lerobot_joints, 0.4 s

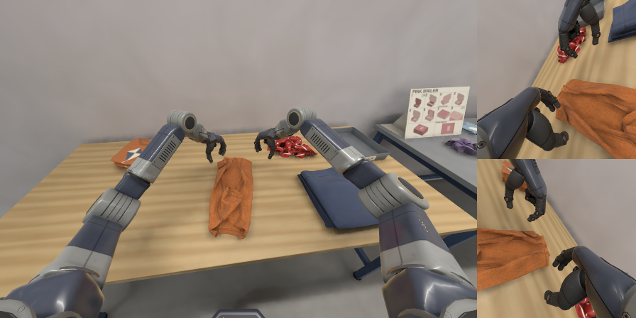R joints 25 81 -66 58 76 -67 -11, 670 -114 956, 2 1 -100, 78 63 2, 50, tips 15 14 124, 24 79 125, 6 79 125, -10 40 66, -21 39 59. L joints 19 71 -49 62 57 -77 -9, 657 96 946, -1 0 -100, -80 60 0, 49, tips 15 -15 124, 24 -79 125, 7 -79 125, -10 -40 66, -21 -39 60. Torso joints 516. Base. Head 0 40. Camera 120 0 1386, 76 0 -65, 0 -100 0
{"right_j1.pos": 25.3, "right_j2.pos": 80.6, "right_j3.pos": -66.0, "right_j4.pos": 58.5, "right_j5.pos": 75.6, "right_j6.pos": -67.2, "right_j7.pos": -10.9, "right_grip.pos": 52, "right_thumb_x.pos": 15.1, "right_thumb_y.pos": 14.3, "right_thumb_z.pos": 124.3, "right_index_x.pos": 23.6, "right_index_y.pos": 79.4, "right_index_z.pos": 125.4, "right_middle_x.pos": 6.3, "right_middle_y.pos": 79.4, "right_middle_z.pos": 125.4, "right_ring_x.pos": -9.8, "right_ring_y.pos": 40.5, "right_ring_z.pos": 65.9, "right_little_x.pos": -21.2, "right_little_y.pos": 38.7, "right_little_z.pos": 59.4, "left_j1.pos": 19.0, "left_j2.pos": 71.1, "left_j3.pos": -49.2, "left_j4.pos": 61.9, "left_j5.pos": 56.9, "left_j6.pos": -76.6, "left_j7.pos": -8.6, "left_grip.pos": 51, "left_thumb_x.pos": 14.9, "left_thumb_y.pos": -14.7, "left_thumb_z.pos": 124.3, "left_index_x.pos": 23.8, "left_index_y.pos": -79.0, "left_index_z.pos": 125.0, "left_middle_x.pos": 6.5, "left_middle_y.pos": -78.9, "left_middle_z.pos": 125.1, "left_ring_x.pos": -9.5, "left_ring_y.pos": -40.4, "left_ring_z.pos": 66.2, "left_little_x.pos": -21.1, "left_little_y.pos": -38.7, "left_little_z.pos": 59.9, "t1.pos": 515.5, "forward.pos": 0.0, "left.pos": 0.0, "turn_left.pos": 0.0, "pan.pos": -0.1, "tilt.pos": 40.1}

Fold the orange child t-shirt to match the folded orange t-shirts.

{"right_j1.pos": 11.6, "right_j2.pos": 80.0, "right_j3.pos": -66.2, "right_j4.pos": 40.4, "right_j5.pos": 73.0, "right_j6.pos": -60.3, "right_j7.pos": -13.1, "right_grip.pos": 52, "right_thumb_x.pos": 15.1, "right_thumb_y.pos": 14.2, "right_thumb_z.pos": 124.3, "right_index_x.pos": 23.6, "right_index_y.pos": 79.4, "right_index_z.pos": 125.4, "right_middle_x.pos": 6.3, "right_middle_y.pos": 79.5, "right_middle_z.pos": 125.3, "right_ring_x.pos": -9.9, "right_ring_y.pos": 40.5, "right_ring_z.pos": 65.4, "right_little_x.pos": -21.0, "right_little_y.pos": 38.8, "right_little_z.pos": 59.4, "left_j1.pos": 12.0, "left_j2.pos": 72.6, "left_j3.pos": -48.6, "left_j4.pos": 45.5, "left_j5.pos": 53.6, "left_j6.pos": -67.2, "left_j7.pos": -9.8, "left_grip.pos": 51, "left_thumb_x.pos": 15.0, "left_thumb_y.pos": -15.0, "left_thumb_z.pos": 124.3, "left_index_x.pos": 23.7, "left_index_y.pos": -78.6, "left_index_z.pos": 125.0, "left_middle_x.pos": 6.5, "left_middle_y.pos": -79.0, "left_middle_z.pos": 125.0, "left_ring_x.pos": -9.5, "left_ring_y.pos": -40.6, "left_ring_z.pos": 66.2, "left_little_x.pos": -21.0, "left_little_y.pos": -38.6, "left_little_z.pos": 60.0, "t1.pos": 515.6, "forward.pos": -0.1, "left.pos": 0.1, "turn_left.pos": 0.0, "pan.pos": -0.1, "tilt.pos": 40.2}
